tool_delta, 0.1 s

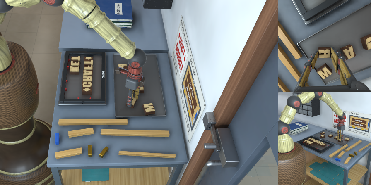R 71 1157 917, 0 100 0, 35 0 94, 49. Base. Camera 1197, 7 77 64, 100 -9 0

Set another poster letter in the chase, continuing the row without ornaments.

R500500495500500500491 B500500500
